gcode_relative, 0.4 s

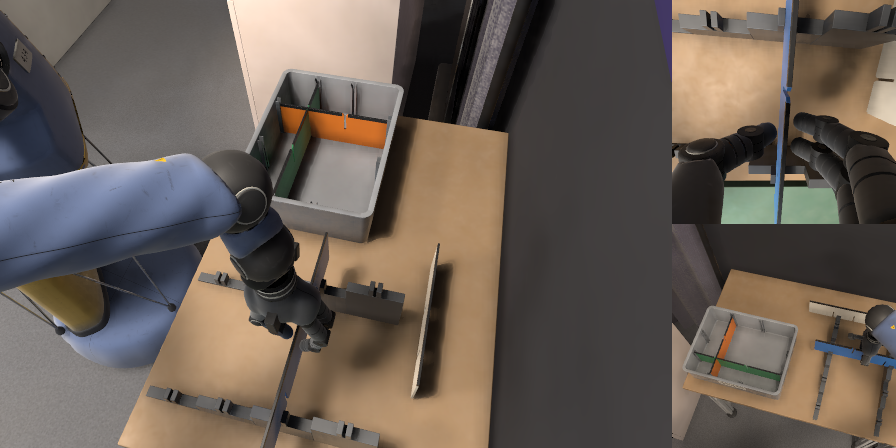R 419 -771 170, 5 -5 -100, 76 -64 7, 16, tips 0 -19 177, 15 19 178, -15 19 178. Base. Camera 362 -1062 928, 23 50 -83, 89 -45 -2

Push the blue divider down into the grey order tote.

G91 G1 X-0.1 Y-0.1 Z-2.0 A0.1 B0.1 C0.0 S7.3
M100 (thumb) 0.0 4.9 -2.0
M100 (index) 0.0 -3.4 -0.7
M100 (middle) 0.0 -3.3 -1.1
